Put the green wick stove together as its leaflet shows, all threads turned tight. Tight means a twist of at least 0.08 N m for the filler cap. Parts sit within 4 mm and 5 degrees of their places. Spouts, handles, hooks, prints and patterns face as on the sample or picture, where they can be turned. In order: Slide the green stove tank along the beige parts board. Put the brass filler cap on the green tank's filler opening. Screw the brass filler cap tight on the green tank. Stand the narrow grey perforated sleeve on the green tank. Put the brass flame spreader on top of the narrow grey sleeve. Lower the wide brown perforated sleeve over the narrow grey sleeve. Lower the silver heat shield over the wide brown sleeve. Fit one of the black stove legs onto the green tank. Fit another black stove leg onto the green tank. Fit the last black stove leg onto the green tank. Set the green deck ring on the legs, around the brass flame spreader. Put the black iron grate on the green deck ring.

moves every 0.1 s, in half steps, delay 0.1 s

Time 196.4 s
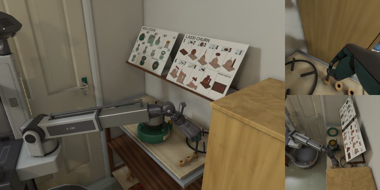C526 R569677479536589529564499423000t515537623i516562622m507536587r491531578l482532570e506638484

Rt502515493i502486496m500498496r500499496l501499497
Rt502518492i503482495m500498496l501499496
Rm500498496r500499496l502499496
Rm500498496r500499496l502500496
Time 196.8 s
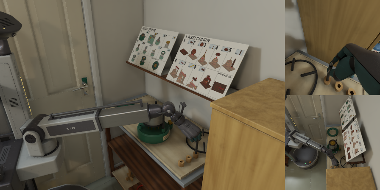C526 R569678479536589529564499423000t516539621i516561622m507535584r492531576l483531567e506638484

Rm500498496r500499496l501500496
Rm500499496r500499496l501499496
R500496500m500499496r500499496l500499496
R500482500m500499496r500499496
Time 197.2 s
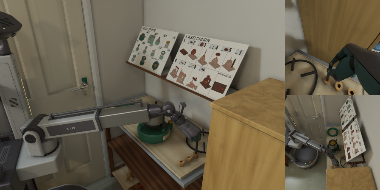C526 R569677479536589529564499423000t515538622i517559622m507533581r492530572l484531562e506638484

R500466500m500499496r500499496l500500498
R500454500m500499496r500499496l500501498
R494450502i502485495m500499496r500500496
R476452510500502500500m500499496
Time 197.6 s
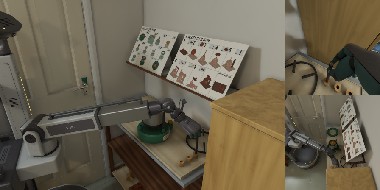C526 R569671479536589529564499423000t515538622i517559622m507532576r492528568l483530558e506632484

R456458517500506500500
R438466523500508500500t503518492m500500497r500500497
R426474527500508500500
R422480529500510500500
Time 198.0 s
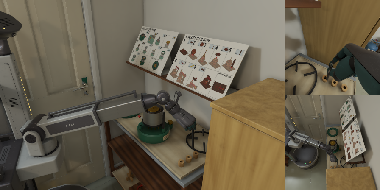C526 R560662482537589528561499421000t515538622i517559622m507532572r492528565l483531557e498625488

R420482529500510500500
R420486531500510502500
R420486531500510502500t504518492m500501499r500501498
R422488533500510502500
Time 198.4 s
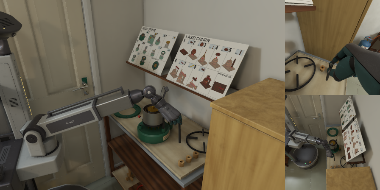C526 R543658488540588525555498417000t515538622i517559622m507532570r492528564l483531557e481622496

R422488533500510500500
R422488533500510500500
R422488535500510502500
R424488537502510502500
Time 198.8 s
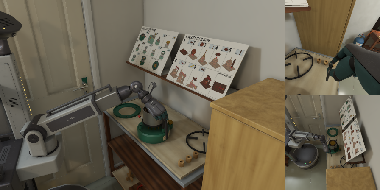C526 R526655495542588521549498413000t515538622i517559622m507533570r492529564l483531557e465621504

R425488541502510502500
R427488545500510502500
R429486549500512502500
R435486553500512502500t505518492
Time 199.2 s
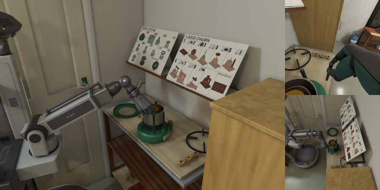C526 R509652504543588518542498409000t515538622i517559622m507533570r492529564l483531557e451619512

R441486559500512502500
R451488567500514502500
R461490571500514502500
R473504566502510502500
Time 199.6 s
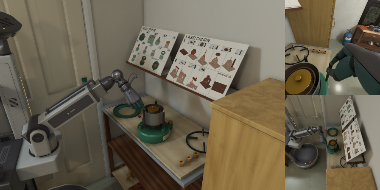C526 R497649514544588514534498406000t517538622i517559622m507533570r492529564l483531557e441617525

R483518552502508502500
R494524530
R500526514500502500500
R502518504
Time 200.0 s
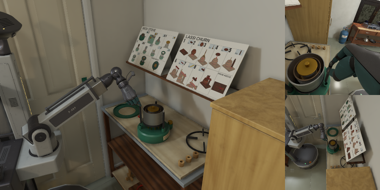C526 R491651527545589511526498404000t518538622i517559622m507533570r492529564l483531557e439619536

hold
hold
hold
hold
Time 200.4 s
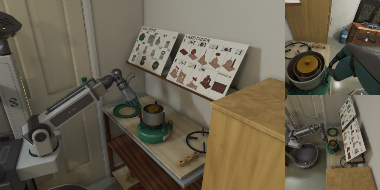C526 R491654528545588511526498403000t518538622i517559622m507533570r492529564l483531557e438621536

hold
R502500498
hold
R502500498t501519492
hold
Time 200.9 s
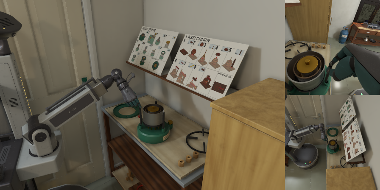C526 R491654527545589511526498403000t518538622i517559622m507533570r492529564l483531557e438620536

hold
R502500498502500502500
R502500498502500504500
R502502500502500504500
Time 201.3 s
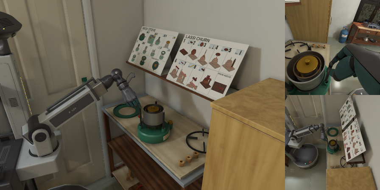C526 R491654527545589511526499403000t517538622i517559622m507533570r492529564l483531557e439620536

R502502500502500504500
R502504498502500504500
R502506498502500504500
R502510498502500502500
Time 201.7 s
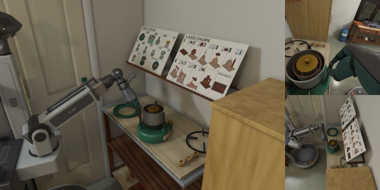C526 R491654527542590512526501403000t517538622i517559622m507533570r492529564l483531557e440620536

R502510498
R502508498
hold
R502500500
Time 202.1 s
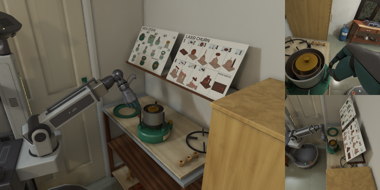C526 R491656527542590513526502403000t517538622i517559622m507533570r492529564l483531557e440621535

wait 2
R502506498
R502512500
R502516500
R502516500
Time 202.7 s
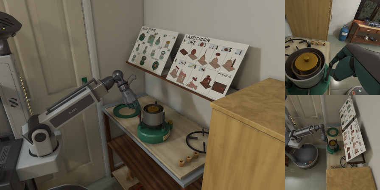C526 R491657527542590513526502403000t517538622i517559622m507533570r492529564l483531557e440622535

R502514498
R502512498
R502508500
R502504500
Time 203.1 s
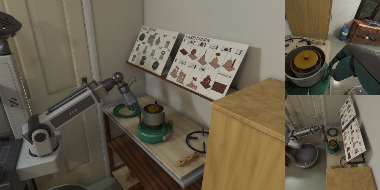C526 R491661527542590513526502403000t517538622i517559622m507533570r492529564l483531557e440625535

hold
hold
Rt503514494i501489497
Rt501505498i500496499r500500499l501500500
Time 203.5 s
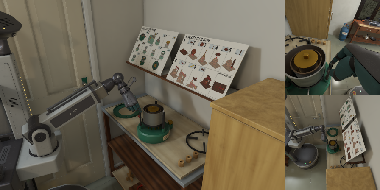C526 R491661528542590513526502403000t517538622i517559622m507533570r492529564l483531557e440625535

Rt500499500i500501500r500500501l499500500
Rr499500500l500500501
Ri500501500r500500499l500500501
Rt500499500r500500499l501500500
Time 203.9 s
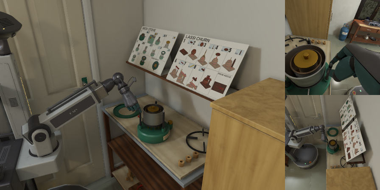C526 R491661528542590513526502403000t517536622i517561622m507533570r492529564l482531557e440625535

Rt500497500i500502501
Rt499494500i499505501m500500504r500500503l500500504
Ri499504501m500501505l500500505
Rt499497500i499502500m500502509r499501509l500501510
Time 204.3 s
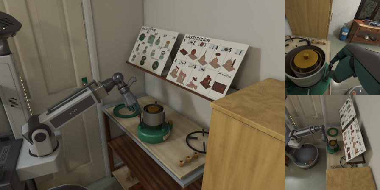C526 R491661528542590513526502403002t516532622i517564623m507533572r493529566l483531558e440625535

Rt499500500i499500500m500502509l500500505
Rm500503509
Rm500502507r500501503l500500504
R502498498m500501505r500501503
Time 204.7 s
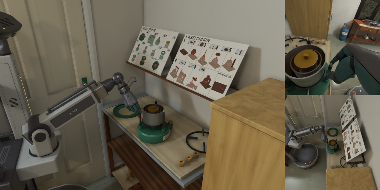C526 R491661528542590513526502403005t515530622i516565623m507535583r492530574l482531565e440625535

R502486498r500501503
R500472498r500501502l500501502
R496466498l500501502
R488470496l500501502
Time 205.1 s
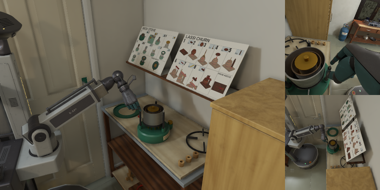C526 R491658527541590513526502403005t515531622i516565623m507536586r492531577l482531568e440623535

R474482492l500501502
R462494488
R464500488
R474502490
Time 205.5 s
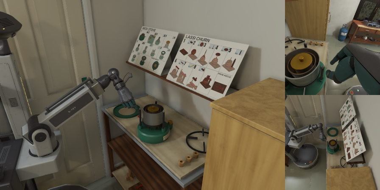C526 R484653526542590513526502403005t515531622i516565623m507536586r492531578l482532570e435619534

R488500494
R498500498
hold
hold
B500498500
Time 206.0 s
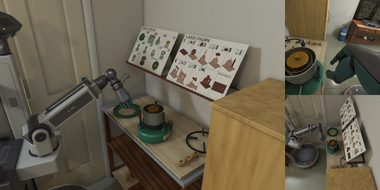C526 R482654525542590513526502403005t515531622i516565623m507536586r492531578l482532570e431620532

B501492500
B502483500
B503474500
B504465500
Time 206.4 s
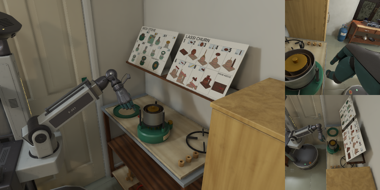C526 R484654520542590513526502403005t515531622i516565623m507536586r492531578l482532570e433620529

B505458500
B506451500
B507445501
B507439501
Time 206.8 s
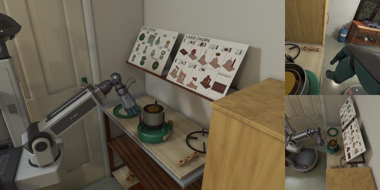C526 R493654503542590513526502403005t515531622i516565623m507536586r492531578l482532570e441620513

B508435500
B508432500
B508431501
B508431501
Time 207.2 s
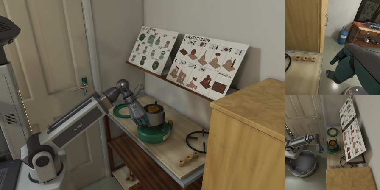C526 R504654481542590513526502403005t515531622i516565623m507536586r492531578l482532570e453620489

B508431500
B508433500
B508436500
B507441500
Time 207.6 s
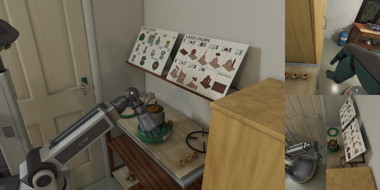C526 R519654451541590513526502404005t515531622i516565623m507536586r492531578l482532570e467620462

B506446500
B506453501
B505460501
B504467500
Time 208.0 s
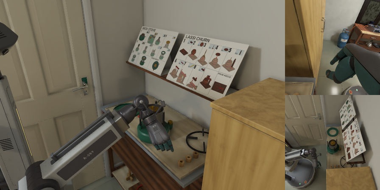C526 R529654431541590513526502404005t515531622i516565623m507536586r492531578l482532570e477620441

B503476500
B502485500
R500500504
hold
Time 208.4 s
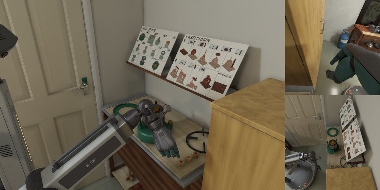C526 R533654423541590513526502404005t515531622i516565623m507536586r492531578l482532570e482620431

hold
hold
hold
hold
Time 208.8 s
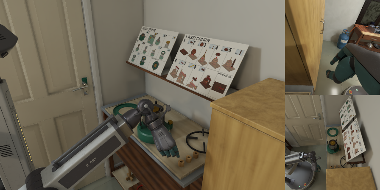C526 R533654424542590513526502404005t515531622i516565623m507536586r492531578l482532570e482620431

Rt500496501i500506501m499502505
Rt499484502i502519501m498513520
Rt500471502i505529499m498539534
Rt500469499i506527497m500560530
Rt501474497i506521496m501548516
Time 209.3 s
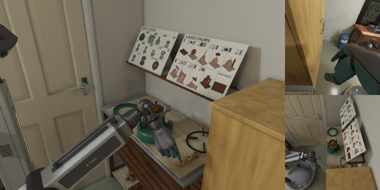C526 R533654424542590513526502404035t514516625i517583623m505550607r492531578l482532570e482620431

Rt500485497m502529502
Rm501515499
hold
R500500502t500502500i501498501m500497500
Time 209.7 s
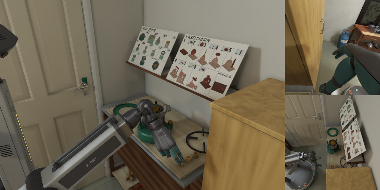C526 R533654424542590513526502404093t515491622i523603619m506600623r492531578l482532570e482620431

R494502514500496502500t500506500i500495502m500490500
R487504532498490504500t500509500i500492502m500488500
R479504552496486504500t500511500i500491502m500489500
R469506567496482506500t500511500i500490502m500489500
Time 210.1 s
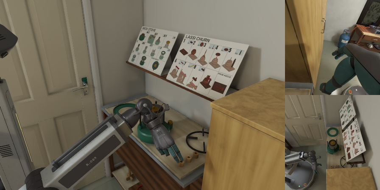C526 R531654427540591514530502404085t515496622i524598621m506595623r492531578l482532570e481620433

R461508579494476508500t500511500i500492502m500489500
R456510587494472508500t500510500i500492501m500489500
R454510593494470508500t500508500i500491500m500489500
R452512593494470508500t500507500i500490500m500489500
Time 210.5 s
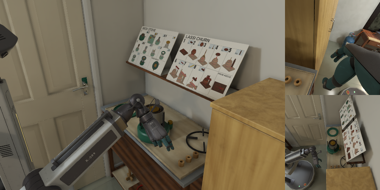C526 R523655444533593516545499411060t515509622i524587623m506581623r492531578l482532570e473620444

R450512593494468506500t500506500i500489500m500489500
R448514591494466504500t500506500i500489500m500495500
R448516589494464504500t500507500i500489500m500496500
R448516589494464504500t500507500i500495500
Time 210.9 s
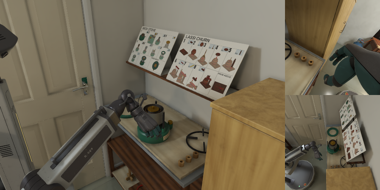C526 R511658464526595517564496424038t515518622i524574623m506568623r492531578l482532570e463622456

R446516589494462504500t500508500i500496500
R444518589496460504500t500504500
R444520587496458502500t500505500i500498500
R445520585496458502500t500503499i500497500m500498500
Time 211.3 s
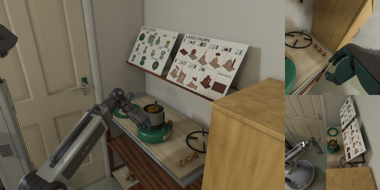C526 R499662484519596518583494444026t515526622i524567623m506567623r492531578l482532570e453625466

R444522587496456502500t500508498i500495499m500495499r500499497l501500498
R444524587496454500500t500501500i500499500m500499500r499500500l500500501
R446524587498452500500i500502500m501501500l500500501
R448524589498452500500r500500501
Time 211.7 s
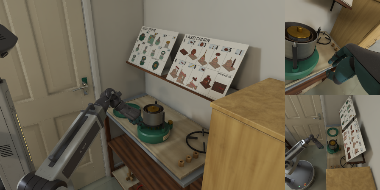C526 R486667503513597519596492474017t515531621i524563623m506563623r492531577l482532569e443628474

R450524589496452498500
R452526591496450498500m500501500
R454528593496448498500
R458526593496448498500
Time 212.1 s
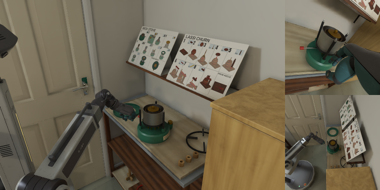C526 R474672522507598519599491509022t515529622i524566623m507566623r492531578l482532571e437632483

R462526595498448498500
R464528597498448498500
R468530597496448496500
R470528599498446494500
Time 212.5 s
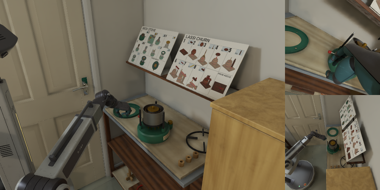C526 R466677540503598517590490542022t515529622i524566623m507566623r492531578l482532571e435637494

R472530600498446496500
R476532598498448496500
R478536596500448494500
R480538592500450494500
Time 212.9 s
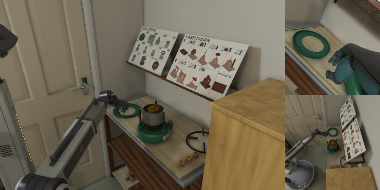C526 R458685564500599514563489577022t515529622i524566623m507566623r492531578l482532571e437642509

R485540578500458496500
R491540560502468498500
R497538536502480498500
R500530518
